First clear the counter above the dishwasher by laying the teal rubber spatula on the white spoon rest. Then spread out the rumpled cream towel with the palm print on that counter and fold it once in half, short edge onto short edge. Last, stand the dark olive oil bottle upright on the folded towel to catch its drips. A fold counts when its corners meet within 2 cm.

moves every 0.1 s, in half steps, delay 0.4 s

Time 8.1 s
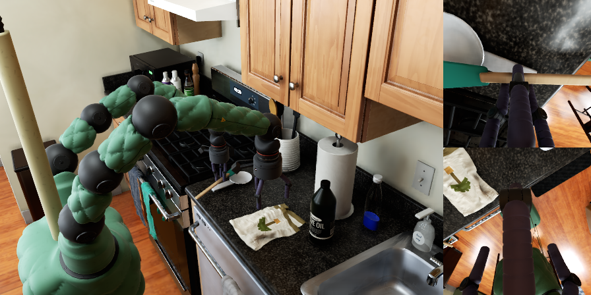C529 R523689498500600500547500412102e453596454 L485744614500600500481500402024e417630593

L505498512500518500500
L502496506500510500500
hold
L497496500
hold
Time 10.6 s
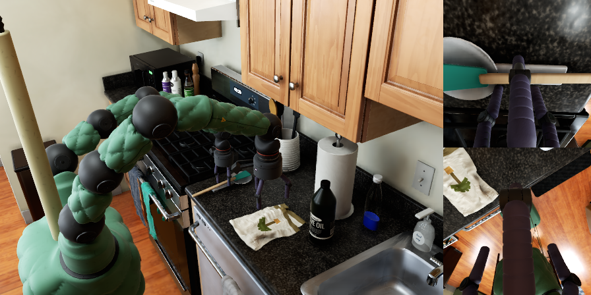C529 R523689498500600500547500412102e453596454 L489753621500600500450500413049e421642595

L499450498
L497450497
L499456498
L497466500
L497480500
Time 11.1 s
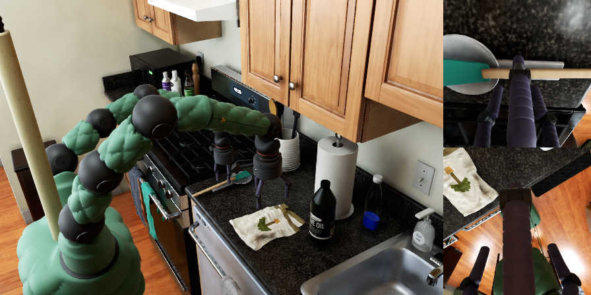C529 R523689498500600500547500412102e453596454 L489749621500600500450500413049e420639595

hold
hold
hold
R502504506502498499500 L505498493502502499500
R508512515502496496492 L515498487502506496497
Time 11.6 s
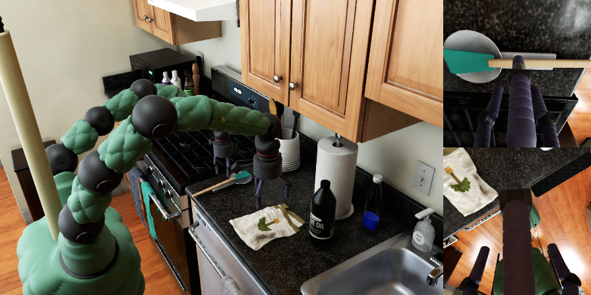C529 R523689498500600500547500412102e453596454 L489741621500600500450500413049e419634594

R519528531503492495500 L531500475503510492500
R529544546505488493484 L548500464505516488495
R541560562506484489500 L566502451505520485500
R550570573508482488477 L579502442508524482500
R554576580508480485500 L585502436508526479500
